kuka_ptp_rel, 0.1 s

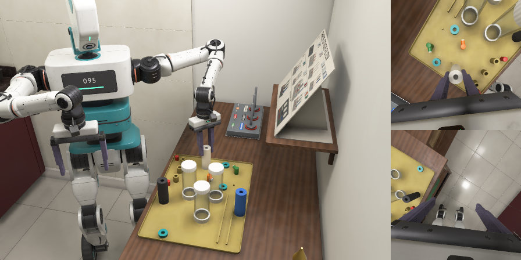R joints 95 7 -74 69 -91 107 -117, 508 -15 252, 0 0 -100, 0 -100 0, 128. L joints 66 109 -81 133 83 -72 48, 263 442 92, 7 3 -100, 37 -93 0, 38. Torso joints 388. Base. Camera 1506 192 985, -84 14 -53, 17 99 -1

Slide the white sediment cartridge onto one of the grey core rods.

R: PTP_REL {A1 0.01, A2 0.04, A3 0.02, A4 0.09, A5 0.01, A6 0.01, A7 0.05}
L: PTP_REL {A1 0.64, A2 0.99, A3 1.54, A4 0.26, A5 1.69, A6 -1.49, A7 -0.92}
L: GRIP(24.5)
